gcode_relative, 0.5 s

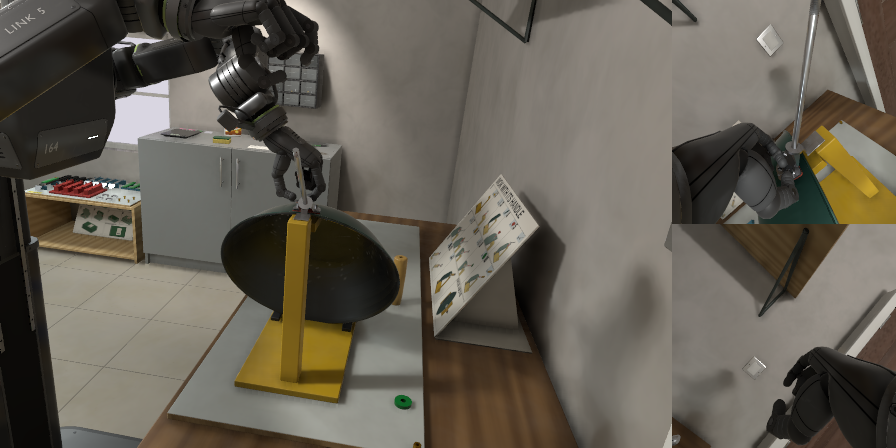R 601 -283 508, 64 0 -77, 77 0 64, 10, tips 14 23 90, 14 56 92, 5 36 62, -9 34 55, -18 33 50. L 574 -99 307, 4 0 -100, -100 -1 -4, 2, tips 14 -28 91, 15 -48 92, 6 -37 57, -8 -35 50, -18 -34 45. Base. Camera 728 -833 538, -12 94 -33, 98 15 8

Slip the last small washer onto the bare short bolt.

T2 G91 G1 X0.4 Y-0.1 Z-5.3 A0.0 B0.0 C0.0 S0.0
